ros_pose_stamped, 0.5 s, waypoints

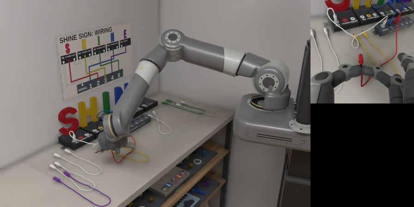R 656 159 78, 42 -56 -71, -72 -68 11, 0, tips 0 -12 158, 30 94 176, 0 7 161, -30 94 176. Base. Camera 57 1248 804, 31 -86 -40, -94 -34 -1
pose: {position: {x: 0.6564, y: 0.1593, z: 0.0785}, orientation: {x: 0.858, y: -0.346, z: 0.325, w: 0.196}}
gripper: {position: 0.0000}
thumb: {thumb_x: 0.0000, thumb_y: -0.0124, thumb_z: 0.1579}
index: {index_x: 0.0303, index_y: 0.0942, index_z: 0.1765}
middle: {middle_x: 0.0000, middle_y: 0.0069, middle_z: 0.1606}
ring: {ring_x: -0.0303, ring_y: 0.0939, ring_z: 0.1761}
base: {forward: 0.0000, left: 0.0000, turn_left: 0.000}

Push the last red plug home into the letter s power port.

pose: {position: {x: 0.6232, y: 0.1728, z: 0.0317}, orientation: {x: 0.855, y: -0.344, z: 0.331, w: 0.203}}
thumb: {thumb_x: 0.0000, thumb_y: -0.0045, thumb_z: 0.1533}
index: {index_x: 0.0303, index_y: 0.0947, index_z: 0.1764}
middle: {middle_x: 0.0000, middle_y: -0.0060, middle_z: 0.1528}
ring: {ring_x: -0.0303, ring_y: 0.0940, ring_z: 0.1761}
